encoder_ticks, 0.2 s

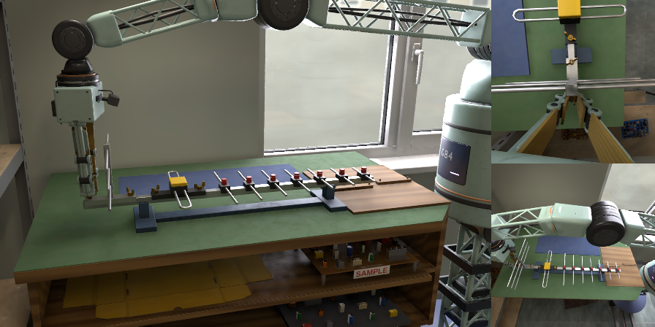R joints 0 79 26 0 75 -171, 1142 1 910, 0 0 -100, 16 99 0, 22. Torso joints 222. Base. Camera 1039 1135 1293, -23 -93 -29, -97 24 0
2047,2951,2340,2047,2902,106,22,222,0,0,2048

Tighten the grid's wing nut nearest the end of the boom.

2047,2950,2342,2047,2900,108,22,222,0,0,2048
